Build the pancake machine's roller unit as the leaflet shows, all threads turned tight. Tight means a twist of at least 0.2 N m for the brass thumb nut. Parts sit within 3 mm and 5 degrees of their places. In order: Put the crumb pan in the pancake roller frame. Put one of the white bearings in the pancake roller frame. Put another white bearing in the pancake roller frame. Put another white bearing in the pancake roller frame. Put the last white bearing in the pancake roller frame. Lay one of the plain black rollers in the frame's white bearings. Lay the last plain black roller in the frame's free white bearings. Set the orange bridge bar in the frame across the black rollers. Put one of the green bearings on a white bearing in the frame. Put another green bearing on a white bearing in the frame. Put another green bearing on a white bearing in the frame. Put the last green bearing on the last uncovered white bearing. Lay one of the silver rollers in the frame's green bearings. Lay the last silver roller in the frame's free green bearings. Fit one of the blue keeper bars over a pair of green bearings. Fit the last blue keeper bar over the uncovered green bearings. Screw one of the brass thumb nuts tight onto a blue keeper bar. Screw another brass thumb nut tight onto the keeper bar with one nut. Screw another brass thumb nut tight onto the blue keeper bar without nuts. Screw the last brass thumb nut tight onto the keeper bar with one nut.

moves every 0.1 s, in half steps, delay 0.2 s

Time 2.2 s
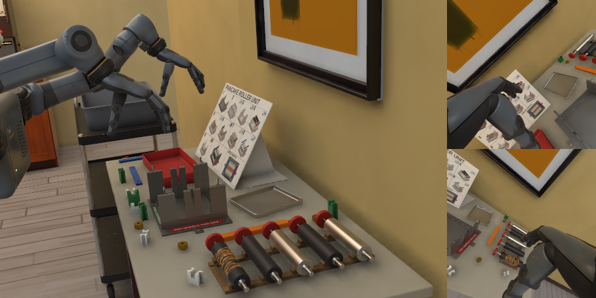C518 R446580550500600501599499515096t517487622i529606624m506607625r482607621e343556507 L461585670500600499401500485096t517513622i529394623m506393625r482393621e382580727

hold
R502500500
R509498496502500500500
R525498494504502499500e530524489
R541502493506502499500e552540483
R557508498
R565510509e581542496
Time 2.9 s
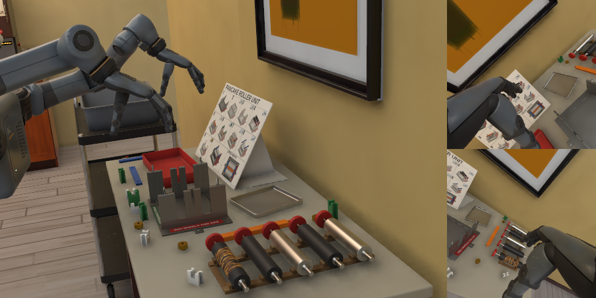C518 R448579549501600502599499514096t517487622i529606624m506607625r482607621e346558506 L460585670500600499401500485096t517513622i529394623m506393625r482393621e382580727

R565514521e584536505
R560510532496500501500e580526514
R549510534494500501500e568520518
R533504529494498499500e546510516
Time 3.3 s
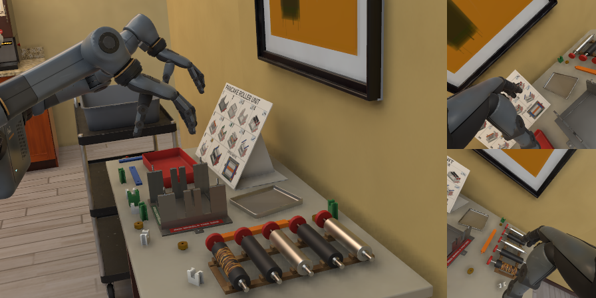C518 R462581551501600504599499514096t517487622i529606623m506607625r482607621e363567505 L461585670500600499401500485096t517513622i529394623m506393625r482393621e382580727

R517502515
hold
hold
hold
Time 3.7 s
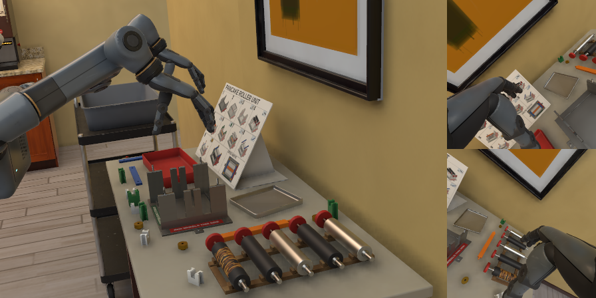C518 R470583556500600500599500515096t517487622i529606623m506607625r482607621e374570508 L461586670500600499401500485096t517513622i529394623m506393625r482393621e382580727

hold
B500500498
B500500489
B500500475
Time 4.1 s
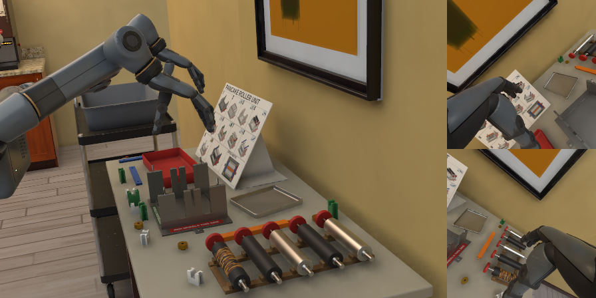C518 R470583556500600500599500514096t517487622i529606623m506607625r482607621e374570508 L461585670500600499401500485096t517513622i529394623m506393625r482393621e382580727

R499500496 L499498496 B500500459
R499500492 B500500447
B500500438
L499500496 B500500431
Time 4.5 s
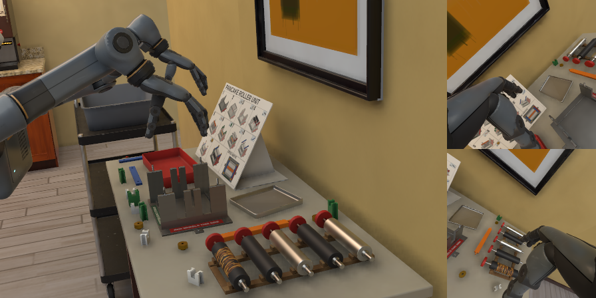C518 R465583547500600500600500508096t517487622i529606623m506607625r482607621e366570504 L464585661500600499400500491096t517513622i529394623m506393625r482393621e389580722

R498498500 B500500427
B500500427
B500500430
R498500500 B500500436
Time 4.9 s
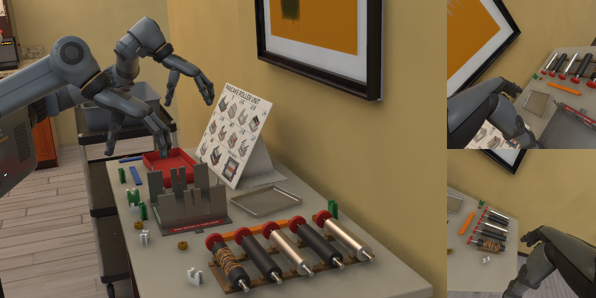C518 R446583516500600500599500487096t517487622i529606623m506607625r482607621e341570496 L468585628500600499401500512096t517513622i529394623m506393625r482393621e408580704

B500500444
B500500454
R503498504 B500500467
L501500504 B500500482
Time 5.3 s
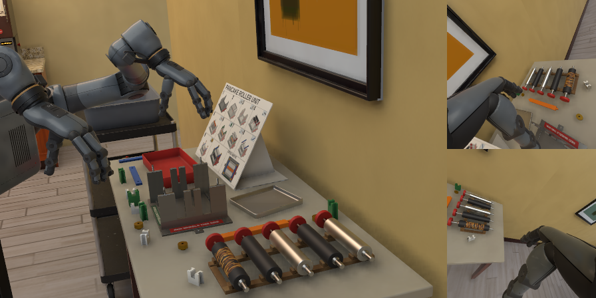C518 R422583492500600501595500468096t517487622i529606623m506607625r482607621e315570493 L466585597500600500405500531096t517513622i529394623m506393625r482393621e422580684

R503500506 B502500495
R503500506 L503500508 B512500501
R505500503 B527500501
B540500500
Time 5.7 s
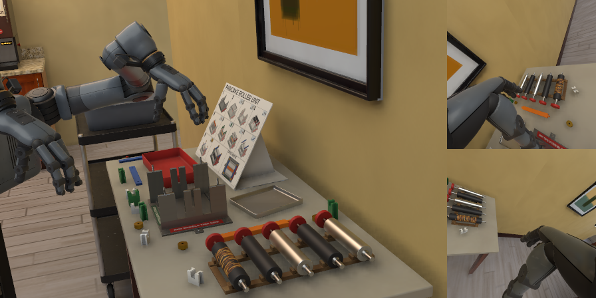C518 R413583485501600500592500461096t517487622i529606623m506607625r482607621e307570493 L464585587500600500407500538096t517513622i529394623m506393625r482393621e426580676

B549500500
B553500499
B551500499
L494496503 B543500499
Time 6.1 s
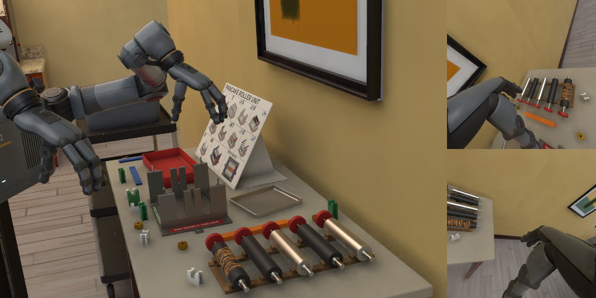C518 R429583479500600500592500462096t517487622i529606623m506607625r482607621e322570487 L479585582500600499407500538096t517513622i529394623m506393625r482393621e441580671

B531500499
B516500500
hold
hold
